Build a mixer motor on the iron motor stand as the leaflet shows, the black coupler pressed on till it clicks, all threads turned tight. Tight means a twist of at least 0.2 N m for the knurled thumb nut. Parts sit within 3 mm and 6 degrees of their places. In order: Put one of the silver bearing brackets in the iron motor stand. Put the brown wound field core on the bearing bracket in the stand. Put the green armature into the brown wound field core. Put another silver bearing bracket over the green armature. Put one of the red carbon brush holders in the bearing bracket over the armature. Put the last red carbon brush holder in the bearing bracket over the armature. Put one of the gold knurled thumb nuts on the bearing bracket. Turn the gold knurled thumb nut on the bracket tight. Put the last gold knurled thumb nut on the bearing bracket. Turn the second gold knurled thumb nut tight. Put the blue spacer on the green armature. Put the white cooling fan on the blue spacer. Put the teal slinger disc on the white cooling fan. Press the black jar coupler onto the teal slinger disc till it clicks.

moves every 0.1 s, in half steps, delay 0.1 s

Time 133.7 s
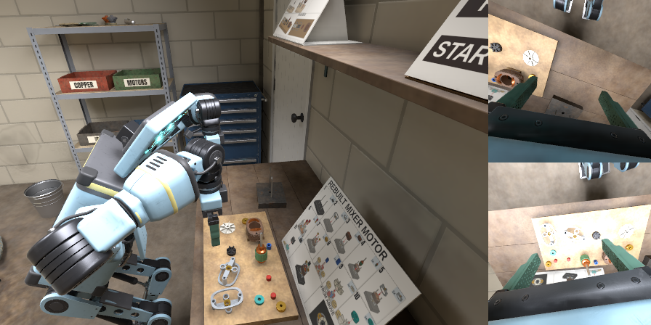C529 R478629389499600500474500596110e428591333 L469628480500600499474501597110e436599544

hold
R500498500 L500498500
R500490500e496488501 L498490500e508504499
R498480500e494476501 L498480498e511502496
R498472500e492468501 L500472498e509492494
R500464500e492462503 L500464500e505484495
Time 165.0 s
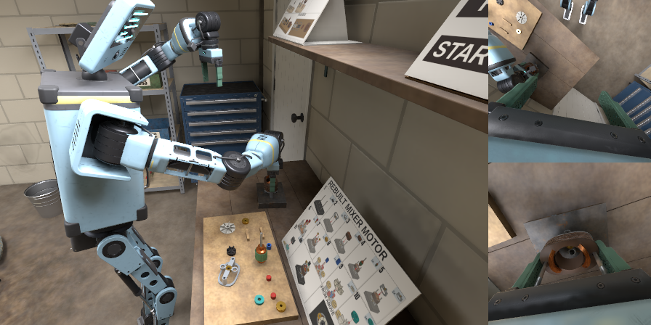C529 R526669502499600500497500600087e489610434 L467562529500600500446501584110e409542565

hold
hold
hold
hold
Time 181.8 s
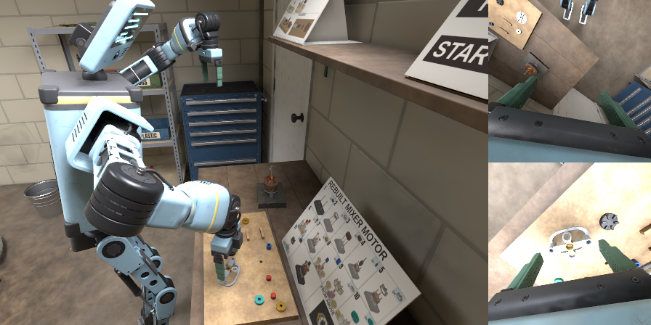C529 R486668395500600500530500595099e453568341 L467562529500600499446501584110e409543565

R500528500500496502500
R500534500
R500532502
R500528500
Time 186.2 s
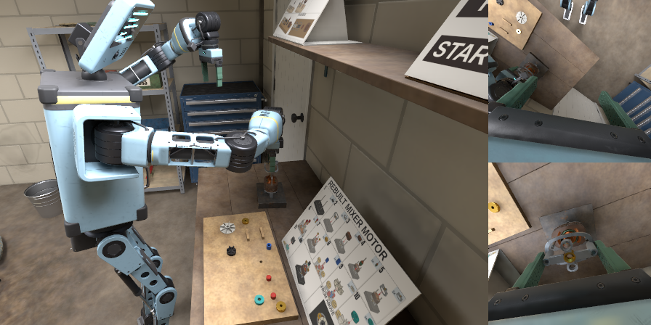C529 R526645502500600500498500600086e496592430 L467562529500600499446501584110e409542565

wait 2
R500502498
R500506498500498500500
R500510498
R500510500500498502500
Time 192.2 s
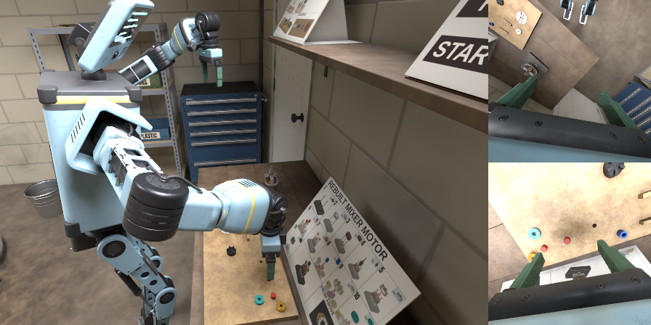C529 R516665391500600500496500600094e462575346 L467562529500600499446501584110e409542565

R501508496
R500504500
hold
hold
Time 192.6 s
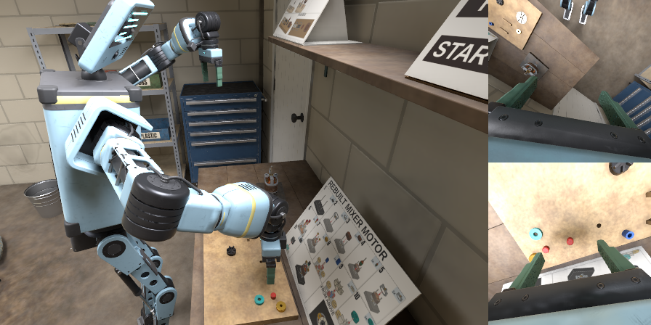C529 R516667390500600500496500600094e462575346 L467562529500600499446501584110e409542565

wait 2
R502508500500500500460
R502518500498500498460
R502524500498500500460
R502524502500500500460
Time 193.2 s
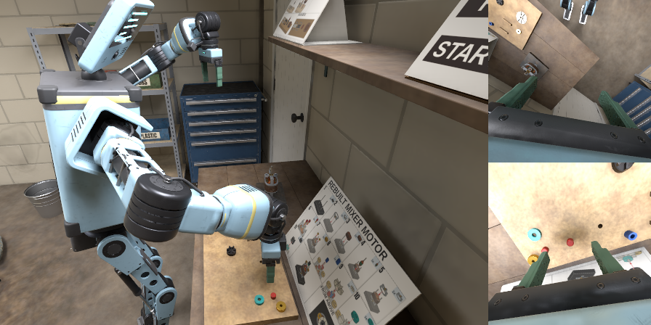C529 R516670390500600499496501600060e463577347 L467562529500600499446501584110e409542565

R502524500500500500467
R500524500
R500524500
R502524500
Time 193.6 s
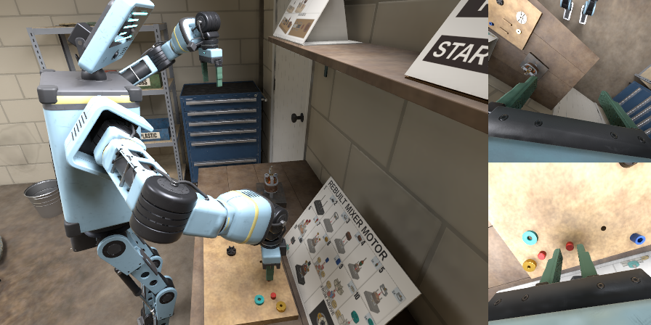C529 R516675390500600500496500600027e465579348 L467562529500600499446501584110e409542565

R500526500
R500524500
R500514500
hold
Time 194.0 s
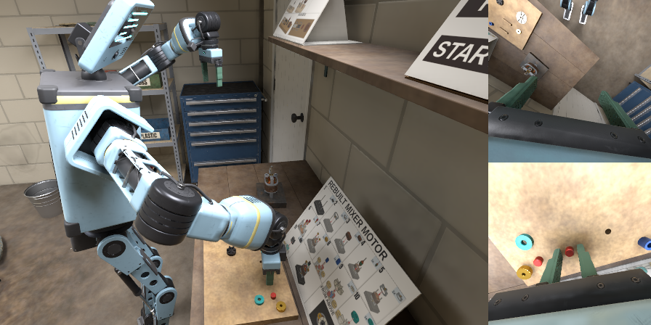C529 R516680390500600499496501600027e466581349 L467562529500600499446501584110e409542565

R500500500
hold
R500500500500500498472
hold
R500500500500500500500
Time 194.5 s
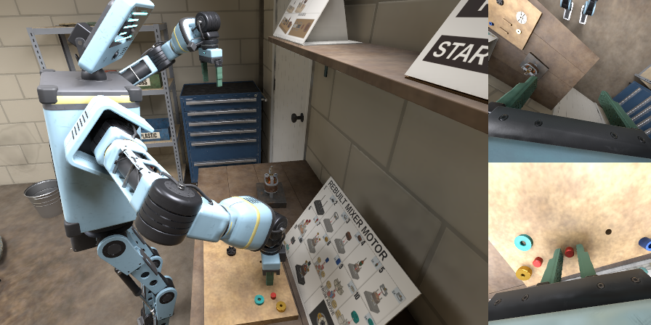C529 R516680390501600500496500600018e466581349 L467562529500600499446501584110e409542565

hold
hold
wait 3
R500496500
R500478500
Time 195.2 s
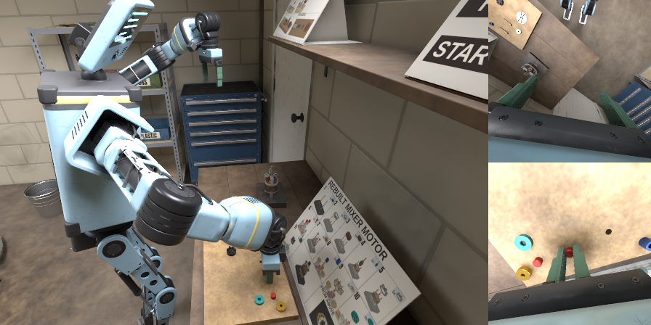C529 R516680390500600500496500600014e466581349 L467562529500600499446501584110e409542565

R499458504
R501444520
R504436545
R509430576
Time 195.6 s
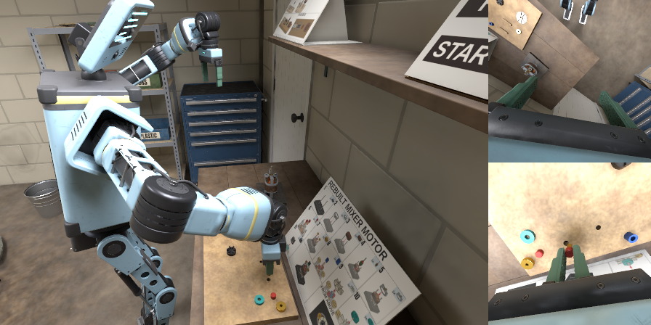C529 R516670393501600500496500600014e465578348 L467562529500600500446501584110e409542565

R514430601
R514434613
R515440617e557528555
R515444621
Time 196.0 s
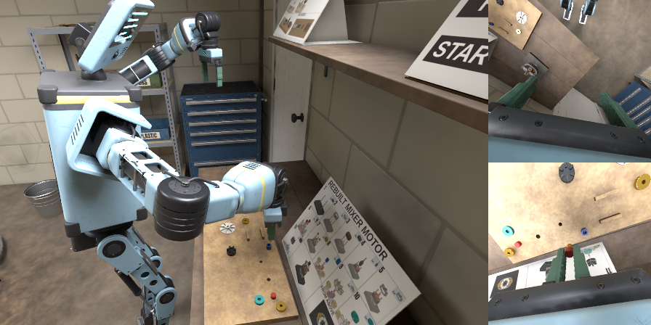C529 R519655415501600499496501600014e471582353 L467562529500600500446501584110e409542565

R517446624500502500500
R517450624
R517454624
R516458626502500500500
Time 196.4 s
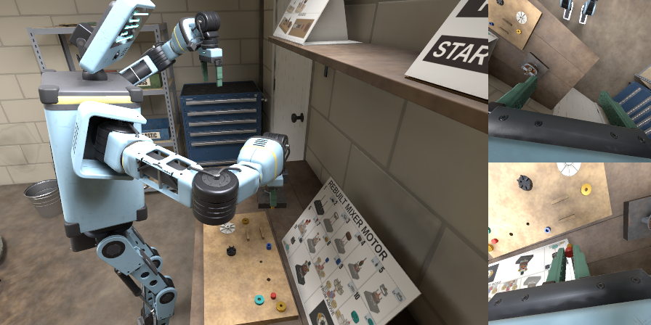C529 R523644441501600499497501600014e485587370 L467562529500600500446501584110e409542565

R516460628e547502612
R516464628e539494619
R516468630500500500500e531492624
R516478630e522492630
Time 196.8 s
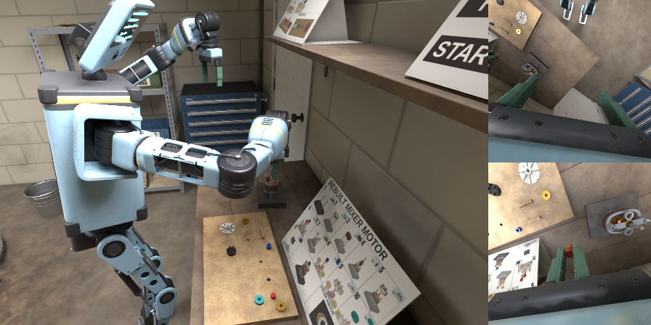C529 R527635472500600500497500600014e497588401 L467562529500600500446501584110e409542565

R518484630
R517498618
R512518599
R509540566
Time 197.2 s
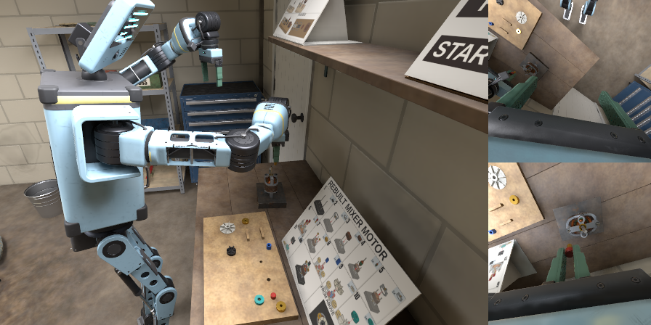C529 R530635497499600499497501600014e497587428 L467562529500600499446501584110e409542565

R507554533
R505556509502502498500
R502546500
R500528498
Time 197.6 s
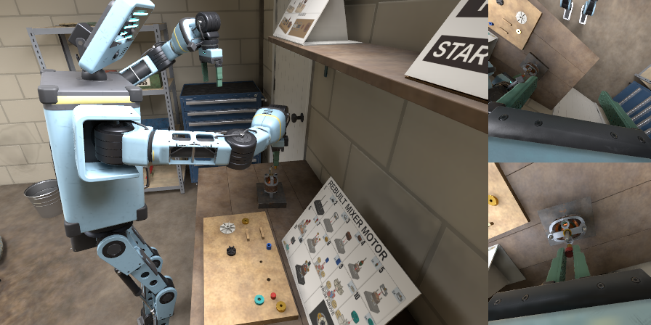C529 R530644502500600500498500600014e496591433 L467562529500600499446501584110e409543565

R500516500
hold
hold
hold
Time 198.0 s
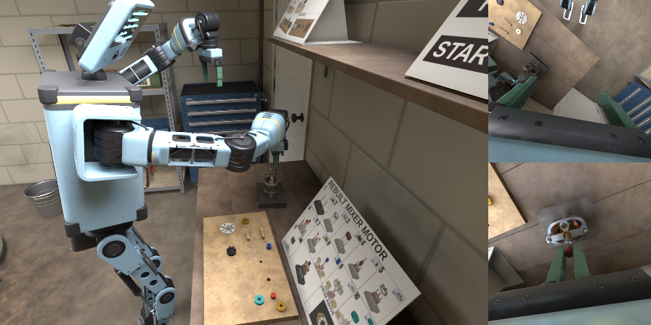C529 R530647502500600500498500600014e495593433 L467562529500600499446501584110e409542565

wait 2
R502502500
R502508498
R502510498498500502500
R502512500
R500510502
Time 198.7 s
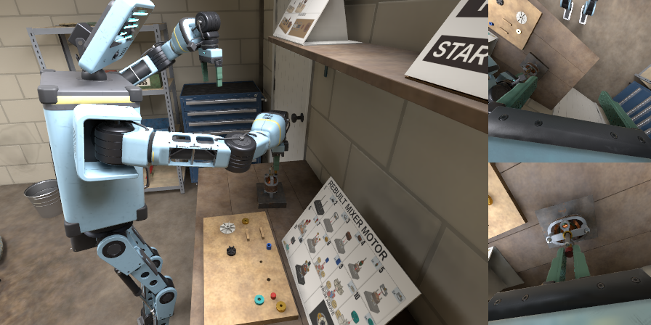C529 R531649502500600499498501600014e495593434 L467562529500600499446501584110e409542565

R500512500
R500510498
R500510500
R500510500
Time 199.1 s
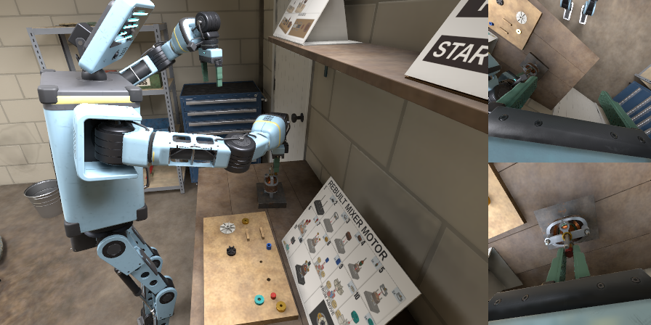C529 R531651502500600499498501600014e495594434 L467562529500600499446501584110e409542565

R500510500
R500510500
R500512500
R500512500
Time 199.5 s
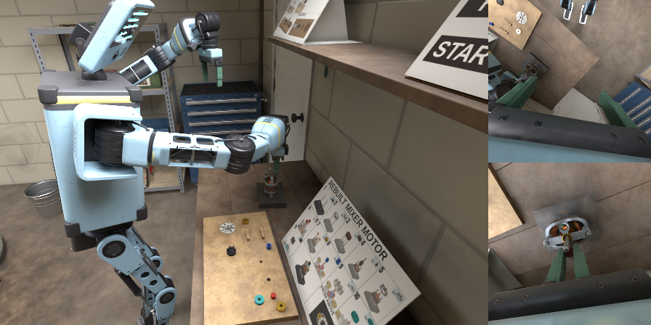C529 R531653502500600499498501600014e494595434 L467562529500600499446501584110e409542565

R500510500
R500508500
hold
hold
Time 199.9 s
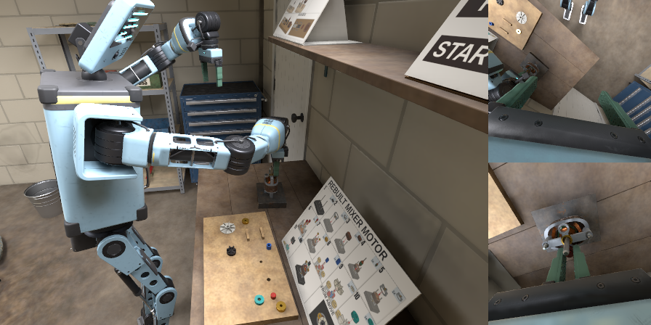C529 R531655502500600499498501600014e494596434 L467562529500600500446501584110e409542565

hold
R500500500
hold
hold
hold
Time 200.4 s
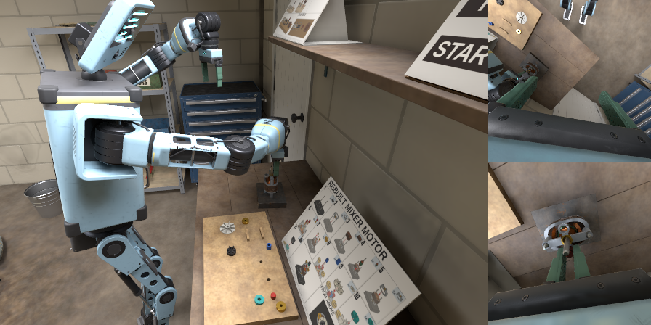C529 R531655502500600499498501600014e494596434 L467562529500600499446501584110e409543565

R500500500500500500514
hold
hold
hold
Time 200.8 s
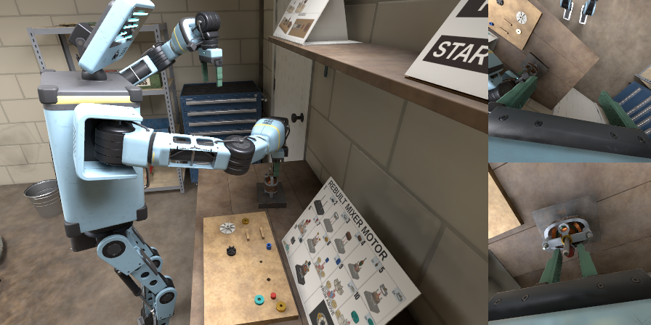C529 R531655502500600499498501600028e494596434 L467562529500600499446501584110e409542565

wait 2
R500494500
R500476500
R500456498
R501440496
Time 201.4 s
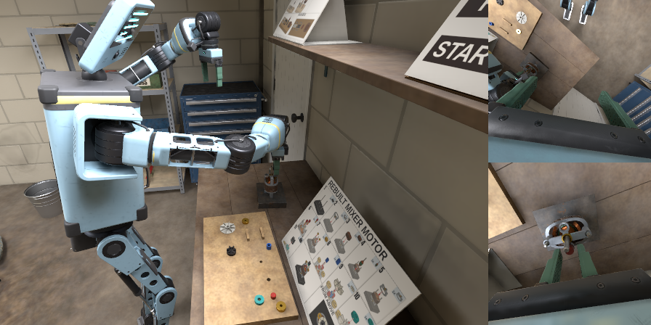C529 R531651502500600499498501600028e494595434 L467562529500600499446501584110e409542565

R498438486
R496450461500504500500
R492470430500508500500
R490486400500510500500
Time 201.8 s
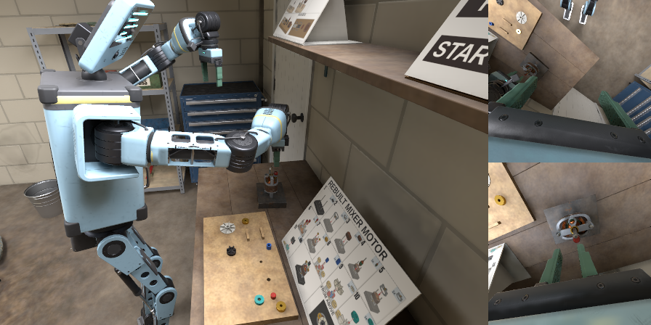C529 R530639494500600499501501600028e497591424 L467562529500600499446501584110e409543565

R489500381500510500500e502502377
R486512373500512502500e490502371
R486516373500512502500e480502374
R486522373500512502500e471500379
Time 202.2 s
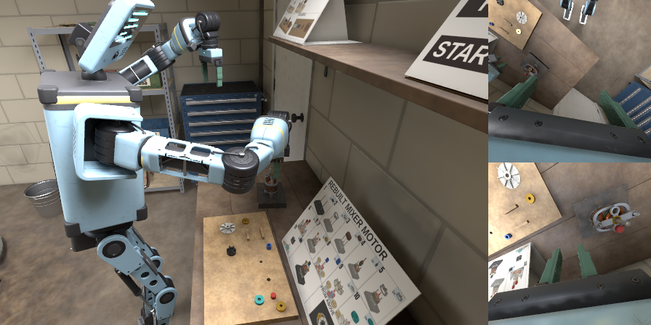C529 R527641467500600500510500600028e495592397 L467562529500600499446501584110e409542565

R488526373500514502500
R488528375500514500500
R486530375500512500500
R488532375500512500500
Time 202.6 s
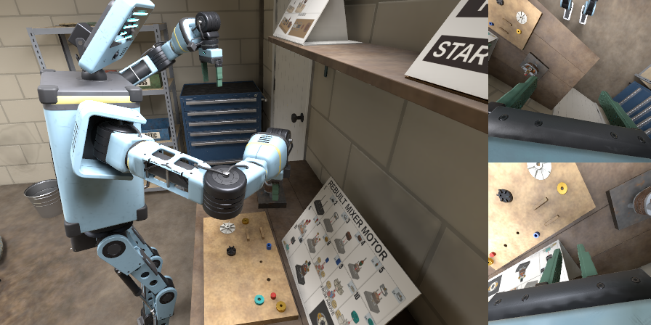C529 R525647440500600500519500598028e486590373 L467562529500600499446501584110e409542565

R487534377500512500500
R487536377500512502500
R487538377500512502500
R489540379500512500500
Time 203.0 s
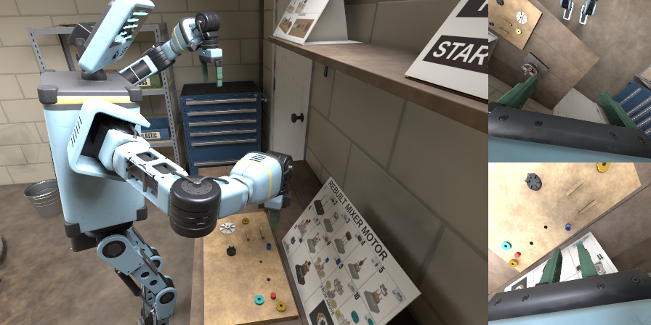C529 R522654413500600500528500596028e473583355 L467562529500600499446501584110e409542565

R489542379500512500500
R489544379500512500500
R490546387500510500500
R490546402500510500500
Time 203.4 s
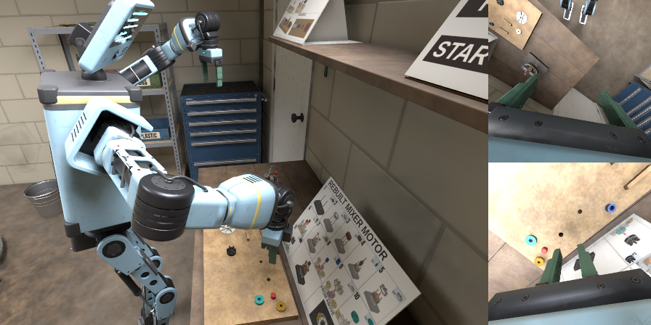C529 R520663390500600500536500593028e465577348 L467562529500600499446501584110e409542565

R493542422500508498500
R495532449
R498524471498502500500
R500516488
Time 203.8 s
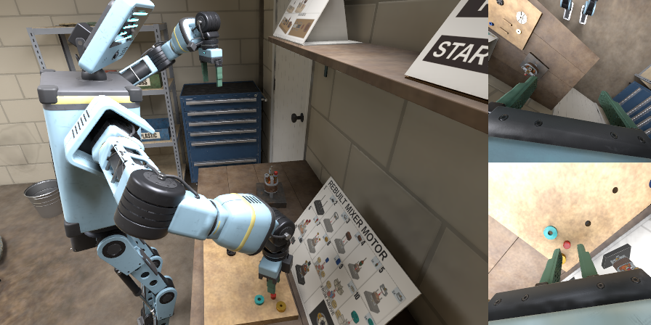C529 R518671376500600500540500592028e461573345 L467562529500600499446501584110e409542565

R501510496
hold
hold
hold
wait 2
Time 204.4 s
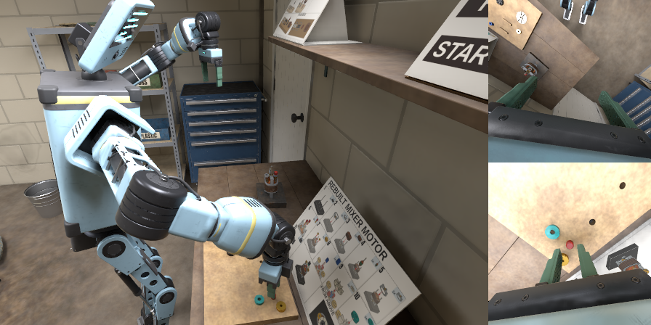C529 R518673375500600500540500592028e461574345 L467562529500600499446501584110e409542565

R500518502
R500536502500502502500
R498538502
R500526500
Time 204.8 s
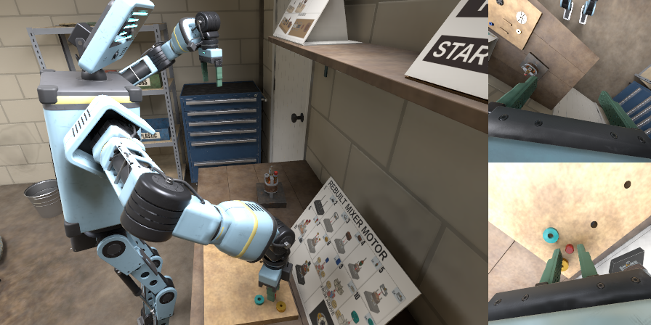C529 R518678375499600499541501591028e463577347 L467562529500600499446501584110e409542565

R500514500
hold
hold
hold
R500500500500500500472
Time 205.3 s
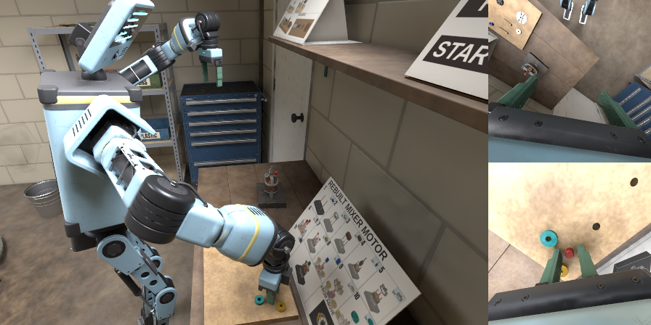C529 R518680375499600499541501591028e464577347 L467562529500600499446501584110e409542565

hold
hold
hold
hold
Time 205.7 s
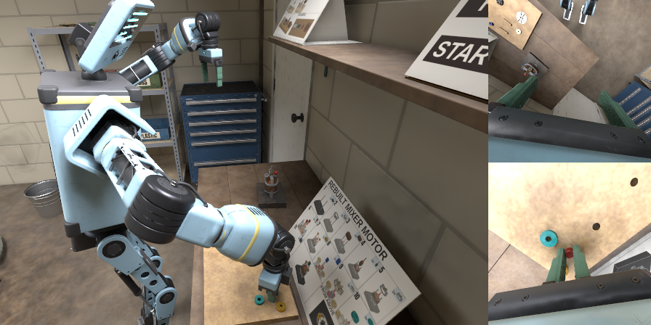C529 R518680375499600499541501591014e464577347 L467562529500600499446501584110e409542565

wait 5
R500488500
R500470500
R501452510500498500500
R500442530502496500500
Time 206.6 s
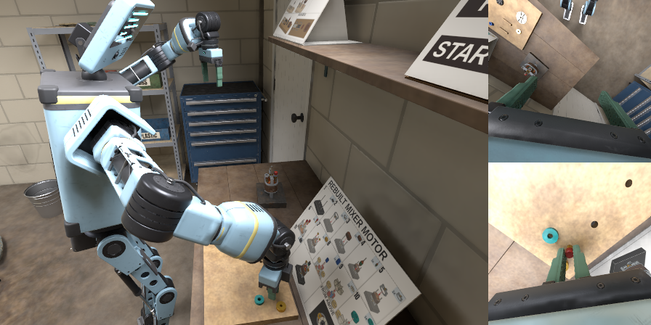C529 R518676375499600499541501591014e463576346 L467562529500600499446501584110e409542565

R500436559500494502500
R501434589500492502500
R502436609500490500500
R501440617500488500500
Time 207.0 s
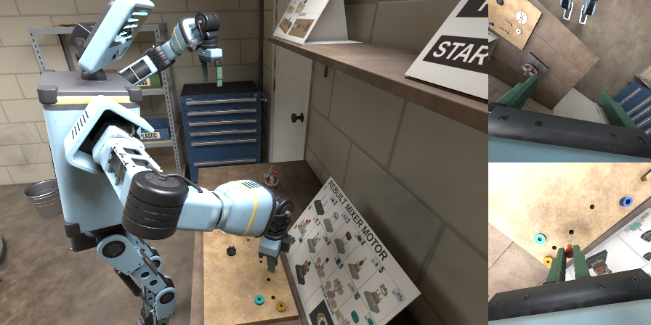C529 R518662390499600500536501593014e462574346 L467562529500600500446501584110e409542565

R503446622500488500500
R503450622500488500500e554538548
R502452624500488500500
R504452626500486500500
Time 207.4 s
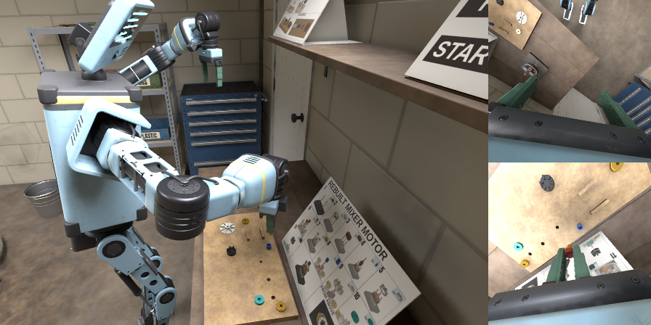C529 R519650416500600499527501596014e471581354 L467562529500600500446501584110e409542565

R502460628500486502500
R504462628502488500500
R504462628502488500500e556518599
R502464628500488500500e553510607
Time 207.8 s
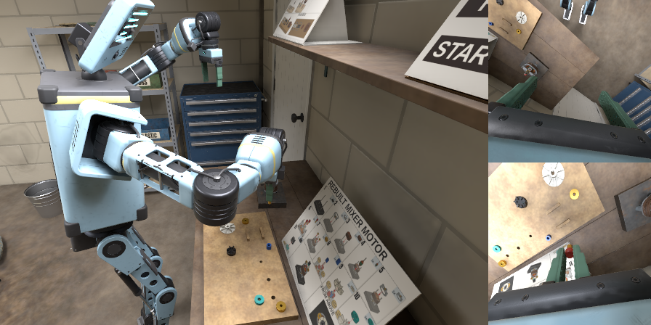C529 R520641444499600500518500598014e485589371 L467562529500600500446501584110e409542565

R502468630500486498500e546508614
R502476630500486498500e537506621
R504476630500488500500e529498623
R503484632500488500500e518494628
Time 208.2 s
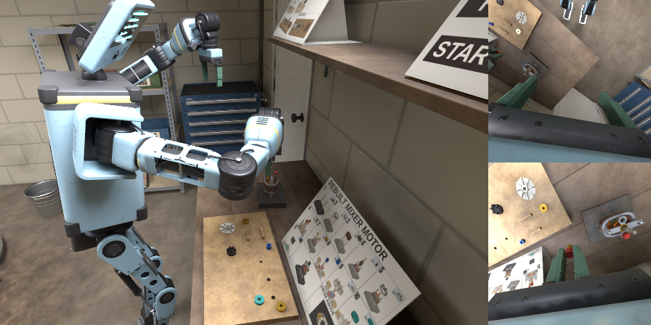C529 R520634475499600499507501600014e497590403 L467562529501600500446501584110e409542565

R502498626502488498500
R504508614502488498500
R502530583500490498500
R503548549
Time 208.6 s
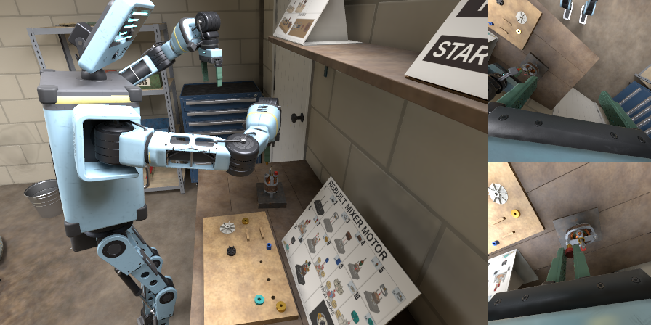C529 R520636499500600499499501600014e497590426 L467562529500600499446501584110e409542565

R503556521
R501550504502500500500
R500536500
R502522498
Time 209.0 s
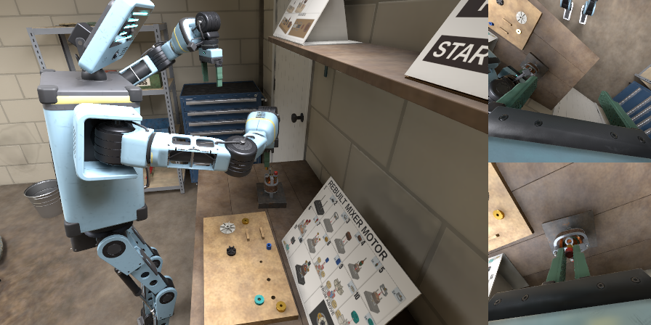C529 R521645502500600500498500600014e495594429 L467562529500600500446501584110e409542565

R502510500
R500504500
hold
R500500498
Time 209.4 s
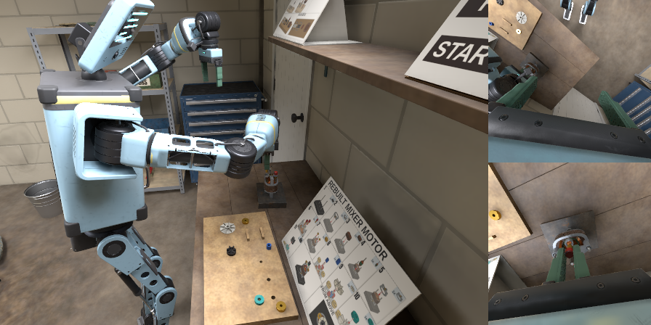C529 R521647502500600500498500600014e495596429 L467562529500600499446501584110e409542565

hold
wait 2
R500502500
R500506500500500502500
R498510500
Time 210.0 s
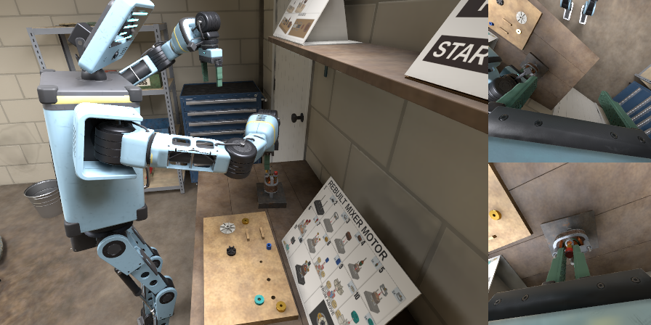C529 R521647502500600500498500600014e495596428 L467562529500600499446501584110e409542565

R498512500
R500512500
R500510500
R500510500
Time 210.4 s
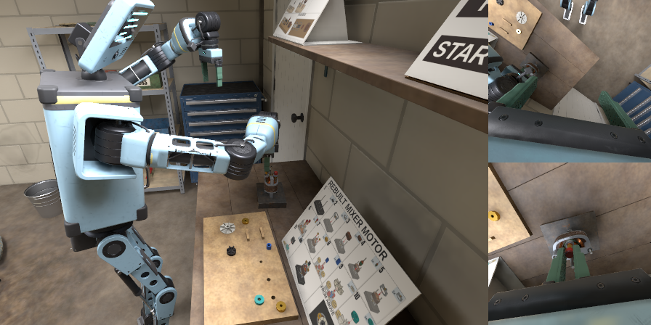C529 R521650502499600500498500600014e495597429 L467562529500600499446501584110e409542565

R500512500
R500512502
R500510502
R500510500
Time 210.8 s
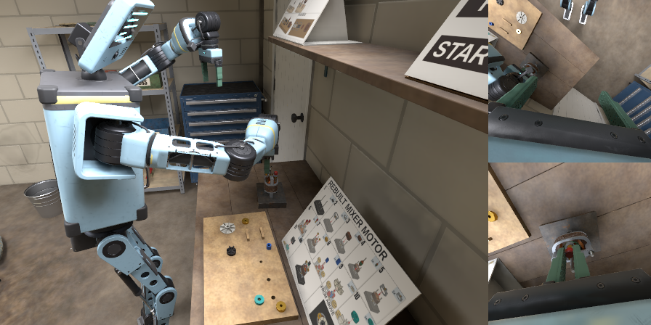C529 R521652502499600500498500600014e494598429 L467562529500600499446501584110e409542565

R500510500
R500510500
R500510500
R500508500
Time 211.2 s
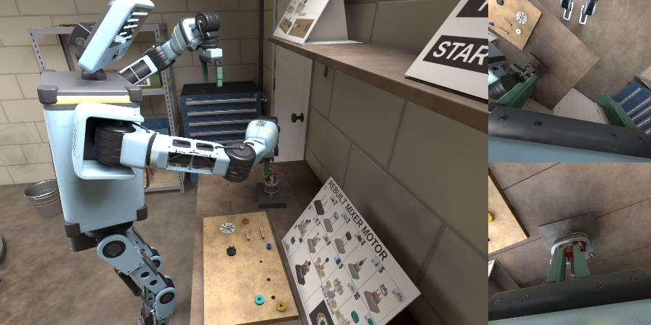C529 R521654502499600500498500600014e494599429 L467562529500600499446501584110e409542565

R500504500
hold
hold
R500502500500500500524
hold
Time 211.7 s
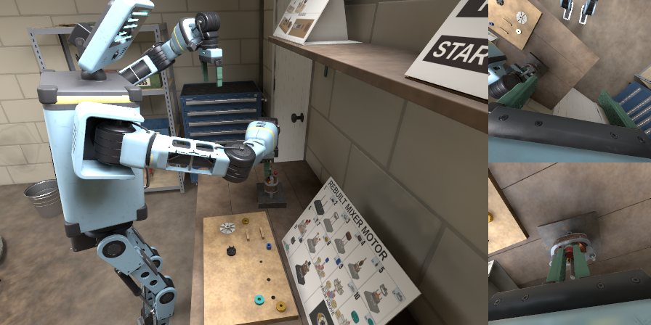C529 R521655502499600500498500600014e494600429 L467562529500600499446501584110e409542565

hold
hold
hold
hold
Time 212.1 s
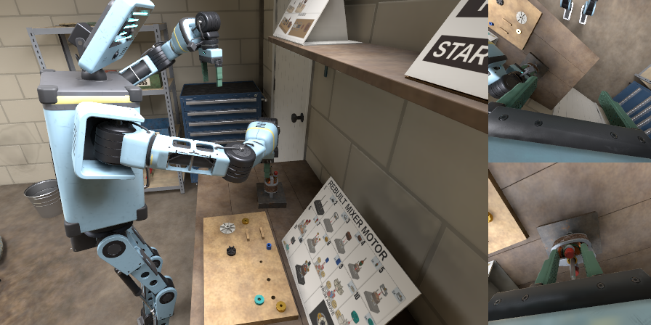C529 R521655502499600500498500600038e494600429 L467562529500600499446501584110e409542565

R500488500
R500470500e507480497
R498450498
R497436495
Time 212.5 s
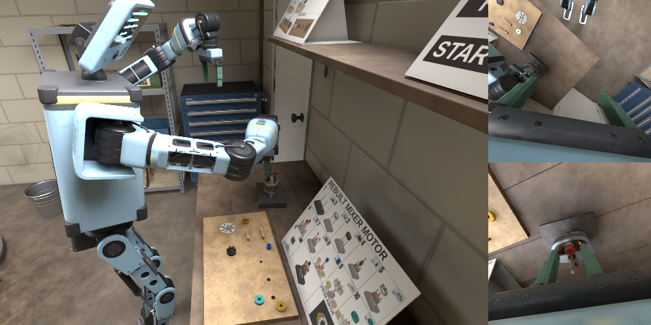C529 R521651502499600500498500600038e495598429 L467562529500600499446501584110e409542565

R492440483500498500500
R481462461500496500500
R469496435500492502500
R460524411500490500500
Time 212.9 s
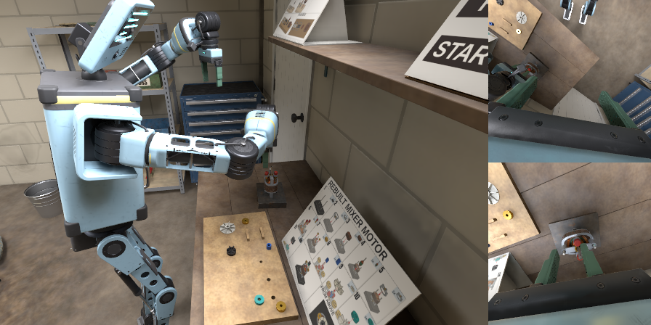C529 R517641494499600500495500600038e497594419 L467562529500600499446501584110e409542565

R456544399500490500500
R452556396500490500500e484516389
R452568398498490500500
R455576403498490502500
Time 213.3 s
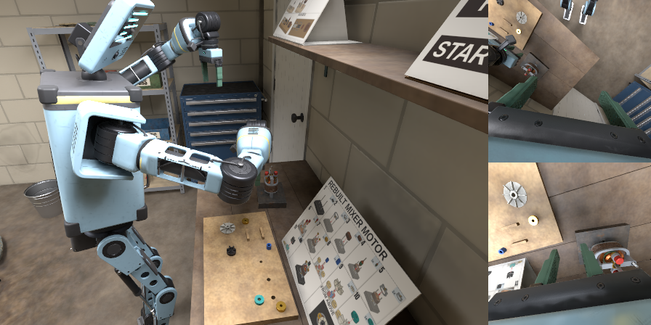C529 R508650474500600500488500599038e495598401 L467562529500600499446501584110e409542565

R460576411500490502500
R466572426500492500500
R475562448500494500500
R486548468
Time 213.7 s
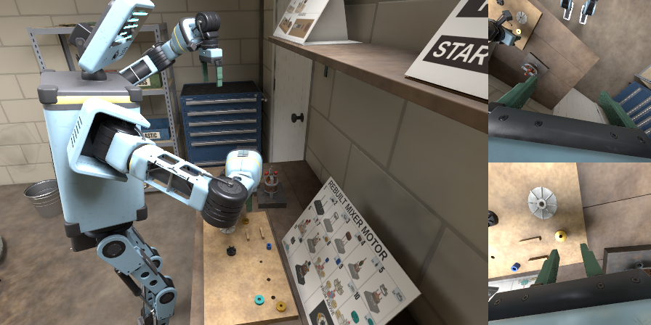C529 R500666457500600500482500598038e488600382 L467562529500600499446501584110e409542565

R494532485
R497518493
R498510498
hold
